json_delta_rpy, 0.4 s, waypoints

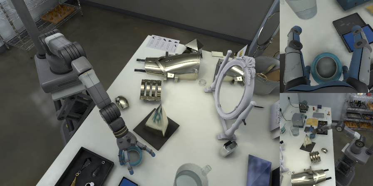R 174 -645 58, 17 -70 -69, -79 32 -52, 126, tips 0 -76 121, 77 0 121, 0 78 120, -78 0 120. Camera 66 -910 865, 26 56 -78, 90 -43 -1

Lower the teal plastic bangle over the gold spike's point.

{"arm": {"grip": 0.98, "thumb": {"thumb_x": 0.0, "thumb_y": 8.0, "thumb_z": 1.4}, "index": {"index_x": -12.4, "index_y": 0.0, "index_z": 2.8}, "middle": {"middle_x": 0.0, "middle_y": -8.3, "middle_z": 2.8}, "ring": {"ring_x": 8.1, "ring_y": 0.0, "ring_z": 2.8}}}
